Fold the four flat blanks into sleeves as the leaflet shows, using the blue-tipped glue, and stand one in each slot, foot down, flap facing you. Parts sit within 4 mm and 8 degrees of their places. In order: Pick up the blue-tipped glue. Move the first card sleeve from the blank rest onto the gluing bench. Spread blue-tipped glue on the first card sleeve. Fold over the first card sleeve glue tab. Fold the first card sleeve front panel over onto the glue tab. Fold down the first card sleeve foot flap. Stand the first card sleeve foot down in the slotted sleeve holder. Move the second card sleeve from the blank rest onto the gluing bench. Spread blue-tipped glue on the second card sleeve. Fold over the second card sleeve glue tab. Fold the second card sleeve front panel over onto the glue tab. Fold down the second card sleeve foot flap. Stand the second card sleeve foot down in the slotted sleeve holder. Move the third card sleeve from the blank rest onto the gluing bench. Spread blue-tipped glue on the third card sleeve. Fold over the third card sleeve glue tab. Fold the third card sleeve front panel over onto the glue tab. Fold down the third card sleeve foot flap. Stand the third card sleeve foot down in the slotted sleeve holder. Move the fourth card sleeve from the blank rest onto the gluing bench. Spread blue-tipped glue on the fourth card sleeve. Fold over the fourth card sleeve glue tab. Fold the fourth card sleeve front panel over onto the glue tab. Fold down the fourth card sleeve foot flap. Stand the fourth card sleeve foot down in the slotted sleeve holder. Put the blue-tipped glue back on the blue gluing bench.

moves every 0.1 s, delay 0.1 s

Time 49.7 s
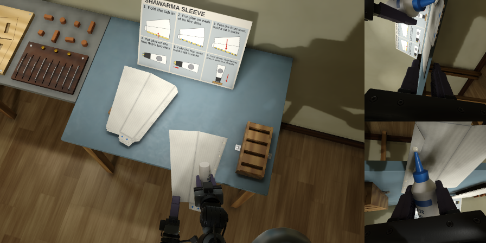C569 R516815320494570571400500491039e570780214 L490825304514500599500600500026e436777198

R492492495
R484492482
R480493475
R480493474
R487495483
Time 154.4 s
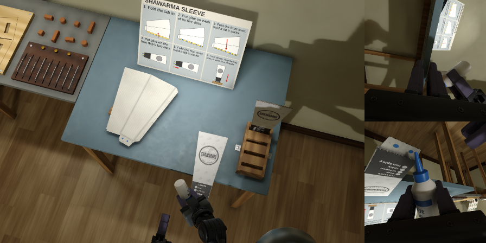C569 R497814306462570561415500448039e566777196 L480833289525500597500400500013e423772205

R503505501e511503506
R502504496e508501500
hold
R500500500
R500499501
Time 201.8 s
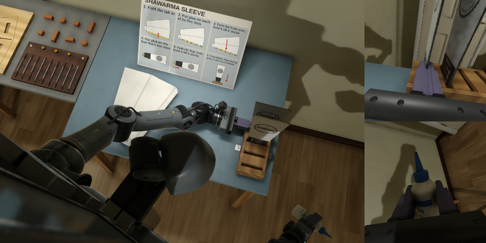C569 R604793279571554545477578442039e583725182 L565807365596501473473501404002e445754350

hold
L500501501500500500510
L500501501500500500506
hold
hold
hold
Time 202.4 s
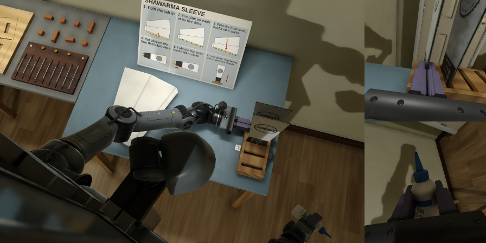C569 R604793279571554545477578442039e583725182 L565807366596501473473501404012e446754350

hold
hold
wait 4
L500500500499500501500
hold
hold
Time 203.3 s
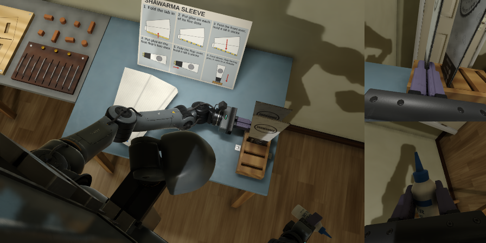C569 R604793279571554545477578442039e583725182 L565807365596502473473500404006e445754351

hold
hold
L500500500500500500540
hold
hold
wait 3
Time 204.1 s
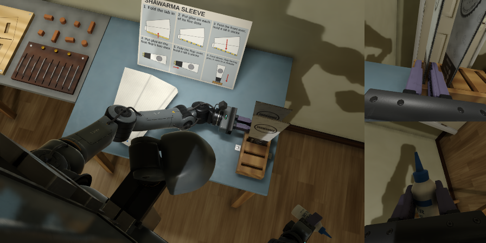C569 R604793279571554545477578442039e583725182 L565808365596502473473500404031e445754351

hold
hold
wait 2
L495499502
L485498504
L476495507499499500500
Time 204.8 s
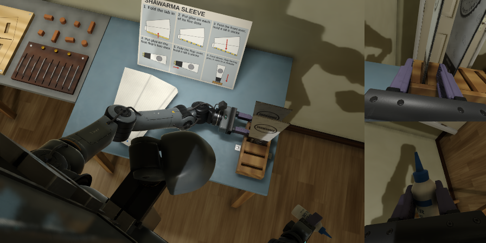C569 R604793279571554545477578442039e583725182 L564807366596502473473500404046e442754353

L472490509496498500500
L468480510489494501500
L463465513480488501500
L457456516471485501500e431486515
L453456516464485501500
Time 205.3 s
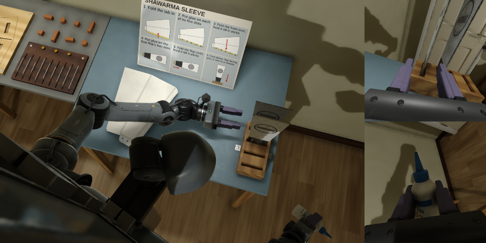C569 R604793279571554545477578442039e583725182 L546795372599499487487478403046e412749363

L454460517460487500500
L455466516456488499500
L458472516454489498500
L461480516453491497500
L465487516453492496500
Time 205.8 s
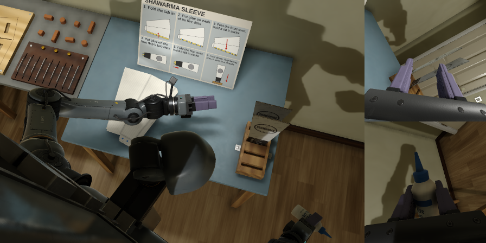C569 R604793279571554545477578442039e583725182 L523777380599499511506419442046e387743361

L469492516453492496500
L472498516453493496500
L474503516453494497500e481483498
L476507516452494497500
L478510516452493497500
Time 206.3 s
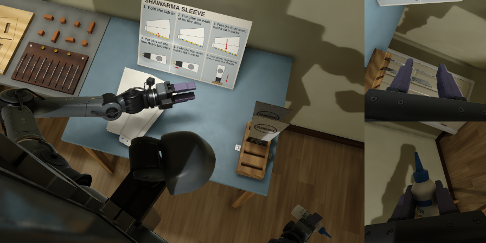C569 R604793279571554545477578442039e583725182 L505774389597509522502404529046e371735357

L479514515453492498500
L480517515453491499500
L481520515453491499500
L482520515453490500500
L483522513453489501500
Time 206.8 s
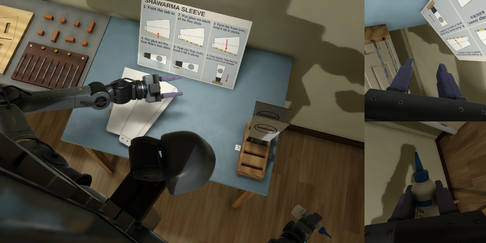C569 R604793279571554545477578442039e583725182 L493784398594527521487472595046e365729356

L482523512454488502500
L481524512454487502500
L481524512454485503500e504499504
L482524510455484504500
L482523509456484505500
